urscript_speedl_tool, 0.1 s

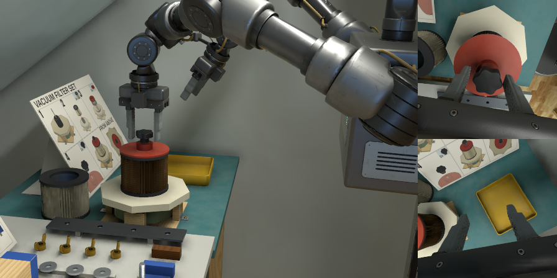R -41 300 1418, -50 84 21, 39 0 92, 62. L -144 361 1195, 0 100 0, 97 0 -23, 54. Base. Camera 575, 1 29 96, 100 -4 0

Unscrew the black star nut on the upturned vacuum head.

speedl(in_tool([0.000, 0.000, 0.000, 0.00, 0.00, 0.00]), a=5) # right
rq_move(112) # right
speedl(in_tool([-0.006, 0.006, 0.005, -0.01, -0.01, 2.03]), a=5) # left
rq_move(129) # left
set_base([0.000, 0.000, 0.00])
